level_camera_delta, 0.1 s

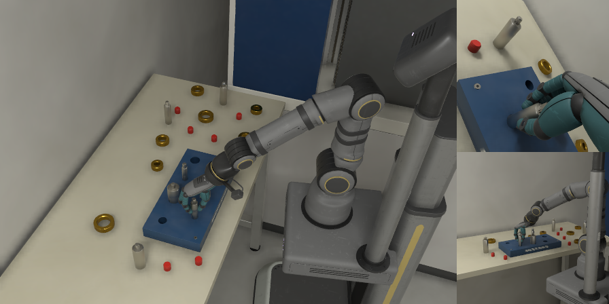R -63 1046 879, -4 100 2, -100 -4 -9, 12, tips 13 28 105, 20 51 105, 6 52 105. Base. Camera 1118, 2 69 72, 100 -2 0

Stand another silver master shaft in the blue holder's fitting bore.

R501506500500500500488t500513496i499495498m499492497
